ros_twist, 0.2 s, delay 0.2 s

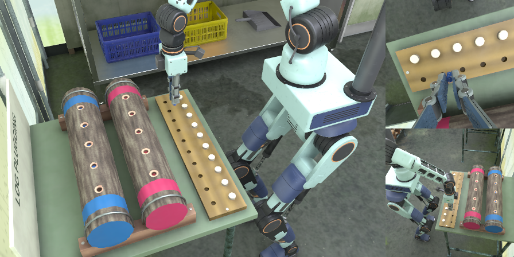R 388 -153 96, 1 -1 -100, -1 100 -1, 11. Base. Camera 646 746 887, -24 -66 -71, -94 34 0

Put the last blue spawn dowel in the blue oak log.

twist: {linear: {x: 0.090, y: 0.053, z: 0.195}, angular: {x: 0.00, y: 0.00, z: 0.00}}
gripper: {position: 0.008}
cmd_vel: {linear: {x: 0.000, y: 0.000}, angular: {z: 0.00}}
